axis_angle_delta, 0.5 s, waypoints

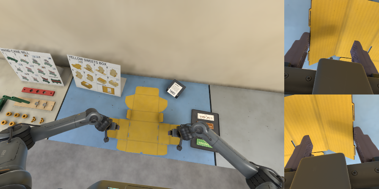R 271 -232 66, 0 3 -100, 0 -100 -3, 81. L 271 235 67, 0 -3 -100, 0 -100 3, 81. Base. Camera 216 6 944, 36 4 -93, 10 -99 0

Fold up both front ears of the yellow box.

right position: 0.0 1.8 2.1; rotation: 0.99 -0.10 0.09 1.9; gripper: 8.0
left position: 0.1 -1.9 2.1; rotation: -1.00 -0.01 -0.06 2.1; gripper: 8.0
base: 0.0 0.0 0.0
